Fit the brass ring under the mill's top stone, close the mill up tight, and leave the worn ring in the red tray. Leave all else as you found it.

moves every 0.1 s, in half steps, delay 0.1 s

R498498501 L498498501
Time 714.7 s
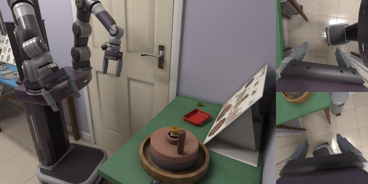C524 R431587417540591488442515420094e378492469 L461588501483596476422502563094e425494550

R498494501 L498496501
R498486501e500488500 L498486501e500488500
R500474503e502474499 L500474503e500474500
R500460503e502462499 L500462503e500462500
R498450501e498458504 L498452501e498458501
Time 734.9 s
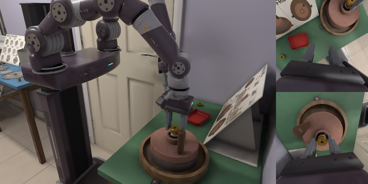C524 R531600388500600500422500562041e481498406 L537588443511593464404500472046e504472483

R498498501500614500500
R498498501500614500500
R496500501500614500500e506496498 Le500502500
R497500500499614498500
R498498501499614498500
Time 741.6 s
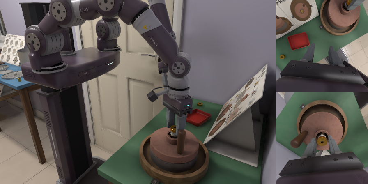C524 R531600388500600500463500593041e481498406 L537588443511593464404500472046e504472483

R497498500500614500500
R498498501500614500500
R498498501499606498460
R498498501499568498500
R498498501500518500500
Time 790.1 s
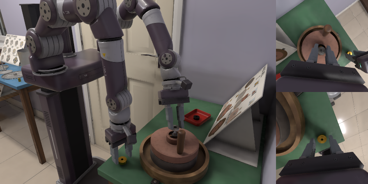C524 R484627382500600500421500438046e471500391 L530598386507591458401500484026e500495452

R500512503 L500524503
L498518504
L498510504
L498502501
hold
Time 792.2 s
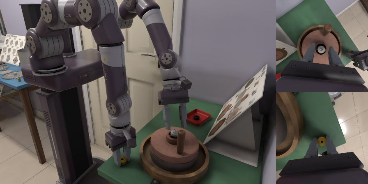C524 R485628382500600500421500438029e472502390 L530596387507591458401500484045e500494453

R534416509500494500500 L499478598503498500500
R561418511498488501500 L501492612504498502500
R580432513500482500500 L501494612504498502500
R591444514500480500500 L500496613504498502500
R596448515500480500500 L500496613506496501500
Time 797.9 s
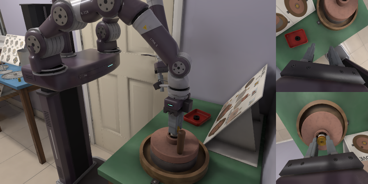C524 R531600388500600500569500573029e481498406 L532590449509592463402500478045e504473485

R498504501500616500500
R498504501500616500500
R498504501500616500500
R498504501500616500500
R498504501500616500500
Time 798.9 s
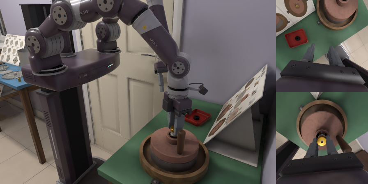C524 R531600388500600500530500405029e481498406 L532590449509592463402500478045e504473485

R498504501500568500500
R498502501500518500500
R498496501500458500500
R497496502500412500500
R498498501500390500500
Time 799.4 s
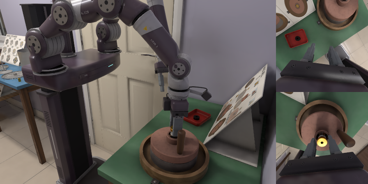C524 R531600388500600500511500401041e481498406 L532590449508592463402500478045e504472485

R497498500500384500500
R497498500500384500500
R498498501500386500500
R498498501500386500500
R498498501500386500500
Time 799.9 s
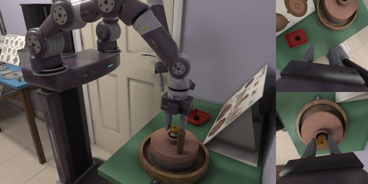C524 R531600388500600500591500459041e481498406 L532590449508592463402500478045e504472485

R497498500500386500500
R497498500500386500500
R497498500501386502500
R498498501501386502500
R498498501500386500500
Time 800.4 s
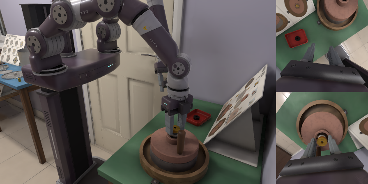C524 R531600388500600500575500566041e481498406 L532590449508592463402500478045e504472485

R498498501500386500500
R498498501500384500500
R498500501500384500500
R497498500500386500500
R497498500500386500500
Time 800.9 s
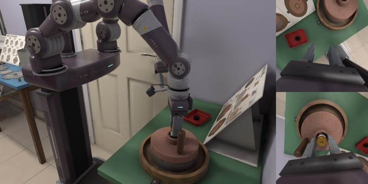C524 R531600388500600500491500600041e481498406 L532590449508592463402500478045e504472485

R497498500500386500500
R498498501500386500500
R498498501500386500500
R498498501500386500500
R497498500499386498500
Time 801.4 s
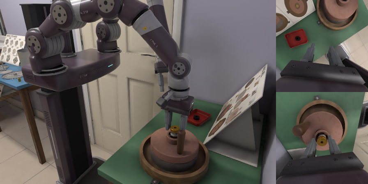C524 R531600388500600500410500543041e481498406 L532590449508592463402500478045e504472485

R498498501499386498500
R498498501500386500500
R498498501500386500500
R497498500500384500500
R497498500500392500460
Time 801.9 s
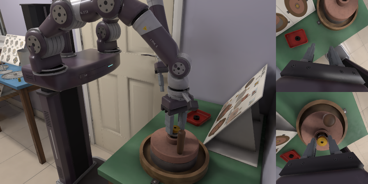C524 R531600388500600500423500436041e481498406 L532590449508592463402500478045e504472485

R498496501500434500500
hold
hold
hold
hold
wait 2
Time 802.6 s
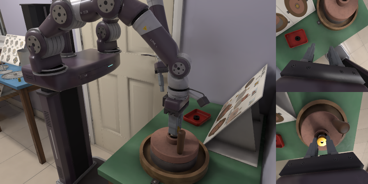C524 R531600388500600500445500416029e481498406 L532590449508592463402500478045e504472485

hold
R498496501500546500500
R498496501499592498500
R498496501499612498500
R498496501500614500500
R498496501499614498500e506496498 Le500502500
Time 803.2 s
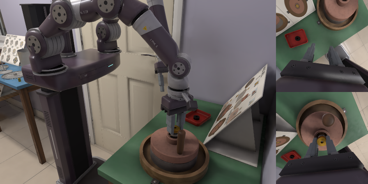C524 R531600388500600500406500465029e481498406 L532590449508592463402500478045e504472485

R498496501499614498500
R498496501500614500500
R498496501500614500500
R498496501499614498500
R498496501499614498500
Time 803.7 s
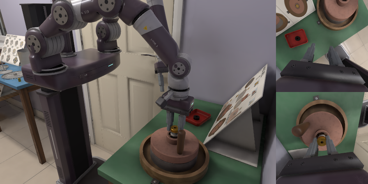C524 R531600388500600500422500563029e481498406 L532590449508592463402500478045e504473485

R498496501499614498500
R498496501499616498500
R498496501499616498500
R497496502500614500500
R497496502500614500500
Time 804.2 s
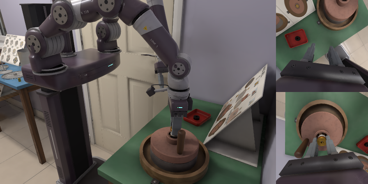C524 R531600388500600500514500599029e481498406 L532590449508592463402500478045e504473485

R497496502500614500500
R497496502500616500500
R497496502500616500500
R497496502500614500500
R498496504500614500500
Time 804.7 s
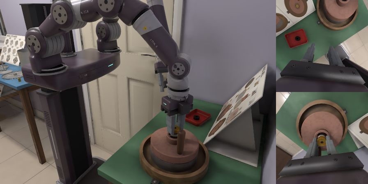C524 R531600388500600500593500538029e481498406 L532590449508592463402500478045e504473485

R498496504500614500500
R498496504500614500500
R500496503500614500500
R500496503500614500500
R500496503500614500500
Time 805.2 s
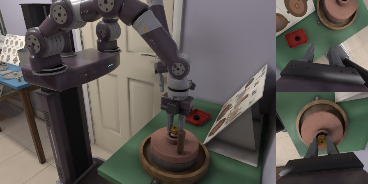C524 R531600388500600500580500440029e481498406 L532590449508592463402500478045e504473485

R500496503500616500500
R500496503500616500500
R500496503500608500512
R500496503500568500500
R500496503500516500500
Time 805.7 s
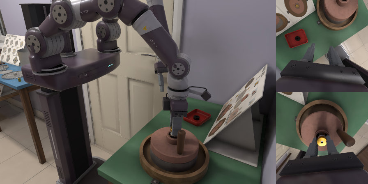C524 R531600388501600500493500400041e481498406 L532590449508592463402500478045e504473485

R497498502500456500500
R496500501500410500500
R497500500500388500500
R497498500500386500500
R497498500500386500500
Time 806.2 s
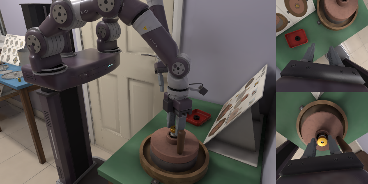C524 R531600388501600500550500414041e481498406 L532590449508592463402500478045e504473485

R498498501500384500500
R498498501500386500500
R498498501500386500500
R497498500500386500500
R497498500500386500500
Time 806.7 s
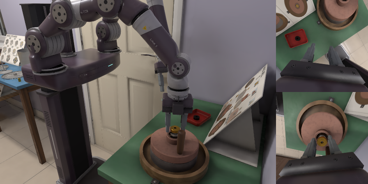C524 R531600389501600500600499500041e481498406 L532590449508592463402500478045e504473485

R498498501498386501500
R498498501498386501500
R498498501500386500500
R497498500501386502500
R497498500500386500500
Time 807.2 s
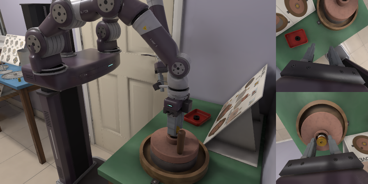C524 R531600389501600500551500586041e481498406 L532590449508592463402500478045e504473485

R498498501500384500500
R498498501500386500500
R498498501500386500500
R497498500500386500500
R497498500500386500500
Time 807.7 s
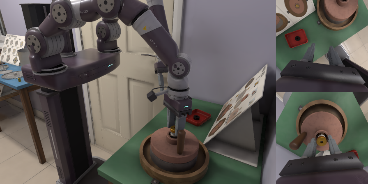C524 R531600388500600500443500582041e481498406 L532590449508592463402500478045e504473485

R498498501500386500500
R498498501500386500500
R498498501499386498500
R498498501499386498500
R498498501500386500500
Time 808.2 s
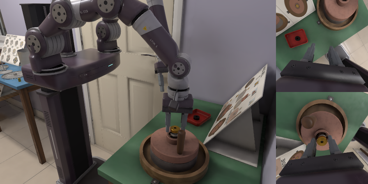C524 R531600389500600500400500503041e481498406 L532590449508592463402500478045e504473485

R497498500500386500500
R497498500500386500500
R498498501500394500460
R498498501500434500500
hold
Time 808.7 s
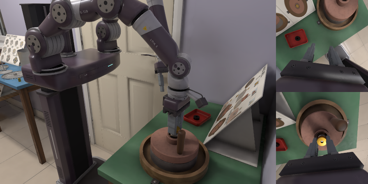C524 R531600388500600500442500419029e481499406 L532590449508592463402500478045e504473485

hold
hold
R498498501499546498500
R498498501499592498500
R498498501500612500500
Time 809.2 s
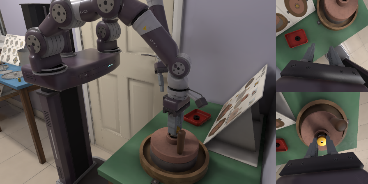C524 R531600388500600500422500438029e481498406 L532590449508592463402500478045e504473485

R498498501500614500500
R498498501499614498500
R498498501499616498500
R498498501500614500500
R498498501500614500500
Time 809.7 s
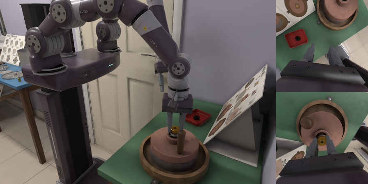C524 R531600388500600500403500526029e481498406 L532590449508592463402500478045e504473485

R498498501500614500500
R498498501500614500500
R498498501500616500500
R498498501500614500500
R497498502499614498500
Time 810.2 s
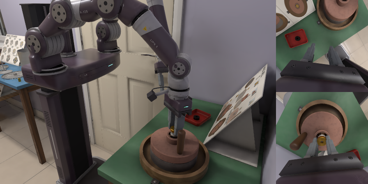C524 R531600388500600500474500596029e481499406 L532590449508592463402500478045e504473485

R497498502500614500500
R497498502500614500500
R497498502500614500500
R497498502500614500500
R497498502500614500500
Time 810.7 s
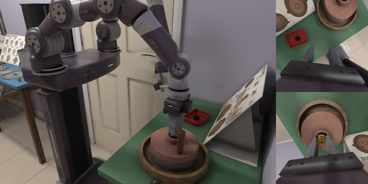C524 R531600388500600500569500572029e480499406 L532590449508592463402500478045e504473485

R498498504500616500500
R498498504500616500500
R498498504500614500500
R498498504500614500500
R498498504500614500500
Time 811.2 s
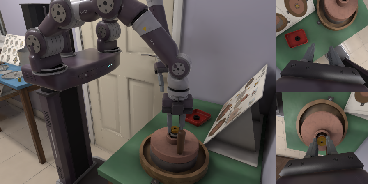C524 R531600388500600500597500477029e480499406 L532590448508592463402500478045e504473485

R500498503500614500500
R500498503500616500500
R500498503500616500500
R500498503500614500500
R500498503500606500512
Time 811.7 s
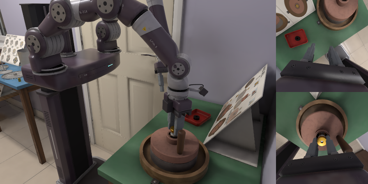C524 R531600388500600500529500404029e480499406 L532590449508592463402500478045e504473485

R500498503500568500500
R498498501500518500500
R498498501500456500500
R497498500500410500500
R498498501500388500500
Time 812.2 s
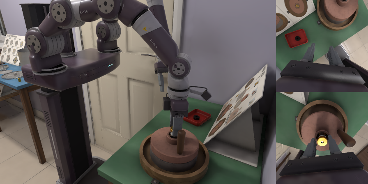C524 R531600389500600500511500401041e480499406 L532590449508592463402500478045e504473485

R498498501500384500500
R498498501500386500500
R497498500500386500500
R497500500500386500500
R497500500500386500500
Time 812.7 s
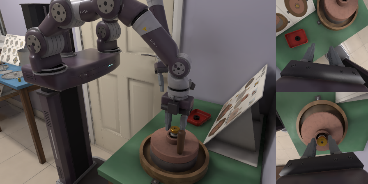C524 R531600388500600500591500459041e480499406 L532590449508592463402500478045e504473485

R498498501500386500500
R498498501500386500500
R498498501501386502500
R497498500501384502500
R497498500500386500500
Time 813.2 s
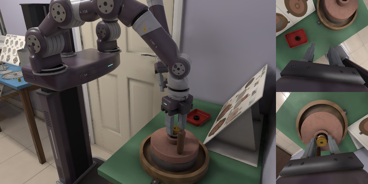C524 R531600388500600500581500558041e480499406 L532590449508592463402500478045e504473485

R498498501500386500500
R498498501500386500500
R498498501500394500460
R497498500500432500500
R498498501500482500500
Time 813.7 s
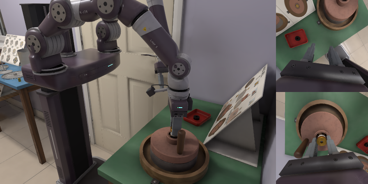C524 R531600388500600500497500600029e480499406 L532590449508592463402500478045e504473485

R498498501500542500500
R498498501500588500500
R498498501500608500500
R497498502500612500500
R497498502500612500500
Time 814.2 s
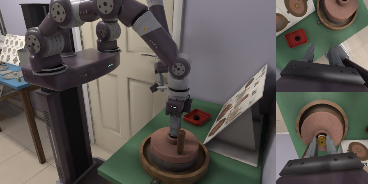C524 R531600388500600500551500586029e480499406 L532590449508592463402500478045e504473485

R497498502500610500500
R497498502500610500500
R498498504500612500500
R500498503500612500500
R500498503500610500500
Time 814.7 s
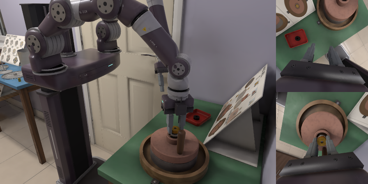C524 R531601388500600500600500502029e480499406 L532590449508592463402500478045e504473485

R500498503500610500500
R500498503500604500500
R500498503500568500500
R500498503500528500500
hold
